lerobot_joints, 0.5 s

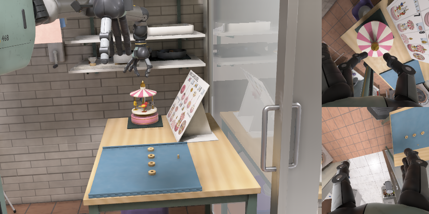R joints 139 30 -120 112 -72 37 77, 476 -152 495, 0 0 -100, 0 100 0, 126, tips 0 -75 145, 23 74 147, 0 74 147, -23 74 147. L joints 107 73 -135 38 -76 25 -152, 371 790 272, 0 0 -100, 88 -47 0, 37, tips 0 28 145, 23 -102 129, 0 -26 146, -23 -102 129. Torso joints 918. Base. Camera 703 -994 591, -13 95 -27, 99 12 -4
{"right_j1.pos": 138.9, "right_j2.pos": 30.0, "right_j3.pos": -119.8, "right_j4.pos": 111.9, "right_j5.pos": -72.2, "right_j6.pos": 37.2, "right_j7.pos": 76.7, "right_grip.pos": 100, "right_thumb_x.pos": 0.0, "right_thumb_y.pos": -75.3, "right_thumb_z.pos": 145.1, "right_index_x.pos": 23.0, "right_index_y.pos": 73.7, "right_index_z.pos": 146.7, "right_middle_x.pos": 0.0, "right_middle_y.pos": 73.7, "right_middle_z.pos": 146.7, "right_ring_x.pos": -23.0, "right_ring_y.pos": 73.7, "right_ring_z.pos": 146.7, "left_j1.pos": 107.4, "left_j2.pos": 73.3, "left_j3.pos": -135.2, "left_j4.pos": 38.4, "left_j5.pos": -75.5, "left_j6.pos": 25.4, "left_j7.pos": -151.9, "left_grip.pos": 29, "left_thumb_x.pos": 0.0, "left_thumb_y.pos": 28.3, "left_thumb_z.pos": 144.8, "left_index_x.pos": 23.0, "left_index_y.pos": -102.3, "left_index_z.pos": 129.2, "left_middle_x.pos": 0.0, "left_middle_y.pos": -26.0, "left_middle_z.pos": 146.3, "left_ring_x.pos": -23.0, "left_ring_y.pos": -102.3, "left_ring_z.pos": 128.9, "t1.pos": 918.5, "forward.pos": 0.0, "left.pos": 0.0, "turn_left.pos": 0.0}

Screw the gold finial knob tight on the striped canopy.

{"right_j1.pos": 139.0, "right_j2.pos": 30.0, "right_j3.pos": -119.8, "right_j4.pos": 112.0, "right_j5.pos": -72.2, "right_j6.pos": 37.3, "right_j7.pos": 76.7, "right_grip.pos": 100, "right_thumb_x.pos": 0.0, "right_thumb_y.pos": -75.3, "right_thumb_z.pos": 145.1, "right_index_x.pos": 23.0, "right_index_y.pos": 73.6, "right_index_z.pos": 146.8, "right_middle_x.pos": 0.0, "right_middle_y.pos": 73.6, "right_middle_z.pos": 146.8, "right_ring_x.pos": -23.0, "right_ring_y.pos": 73.6, "right_ring_z.pos": 146.8, "left_j1.pos": 113.0, "left_j2.pos": 78.9, "left_j3.pos": -130.0, "left_j4.pos": 52.9, "left_j5.pos": -78.6, "left_j6.pos": 14.3, "left_j7.pos": -141.4, "left_grip.pos": 43, "left_thumb_x.pos": 0.0, "left_thumb_y.pos": 36.7, "left_thumb_z.pos": 144.8, "left_index_x.pos": 23.0, "left_index_y.pos": -102.6, "left_index_z.pos": 129.2, "left_middle_x.pos": 0.0, "left_middle_y.pos": -35.3, "left_middle_z.pos": 146.3, "left_ring_x.pos": -23.0, "left_ring_y.pos": -102.4, "left_ring_z.pos": 128.8, "t1.pos": 918.4, "forward.pos": -0.1, "left.pos": 0.1, "turn_left.pos": 0.0}
